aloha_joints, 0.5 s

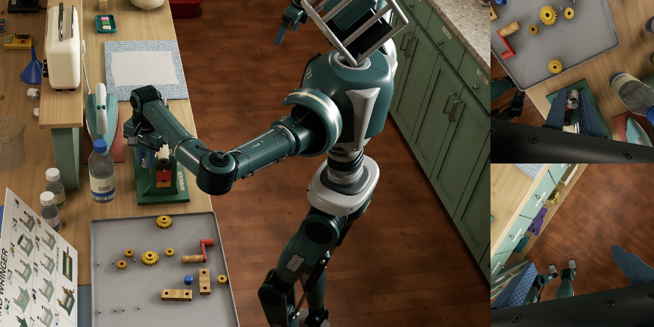R joints 132 75 -106 131 -78 93 -125, 356 -289 1192, 26 1 -97, 0 -100 -1, 110. L joints 102 78 -96 103 -87 95 -64, 412 424 1096, 0 1 -100, 100 3 0, 18. Torso joints 487. Base. Camera -415 1521 2286, 33 -68 -65, -86 -50 9
[1.773, 1.365, -1.671, 1.791, -1.515, 1.657, -1.112, 0.17, 2.305, 1.315, -1.850, 2.283, -1.362, 1.620, -2.182, 1.00, 0.487, 0.000, 0.000, 0.000]

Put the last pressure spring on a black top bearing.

[1.736, 1.174, -1.619, 1.884, -1.483, 1.650, -1.586, 0.08, 2.305, 1.315, -1.850, 2.284, -1.363, 1.620, -2.181, 1.00, 0.488, 0.000, 0.000, 0.000]
